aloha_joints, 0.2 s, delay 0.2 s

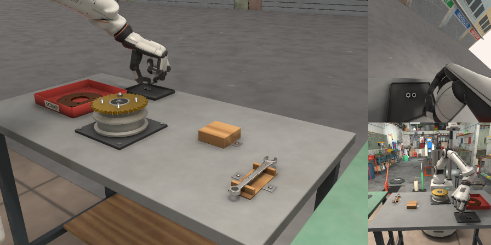R joints -20 42 70 -58 57 60, 821 166 41, 5 -3 -100, 84 -53 5, 0, tips 24 51 154, 26 78 156, 10 63 92, -14 59 82, -31 59 74. Torso joints 409. Base. Camera 18 -751 409, 66 64 -39, 69 -73 -1
[-0.346, 0.740, 1.217, -1.004, 0.997, 1.052, 0.00, 0.024, 0.051, 0.154, 0.026, 0.078, 0.156, 0.010, 0.063, 0.092, -0.014, 0.059, 0.082, -0.031, 0.059, 0.074, 0.409, 0.000, 0.000, 0.000]

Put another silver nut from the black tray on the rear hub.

[-0.331, 0.572, 1.355, -0.973, 1.000, 0.986, 0.00, 0.025, 0.054, 0.153, 0.027, 0.075, 0.155, 0.010, 0.063, 0.092, -0.015, 0.059, 0.082, -0.030, 0.058, 0.075, 0.409, 0.000, 0.000, 0.000]
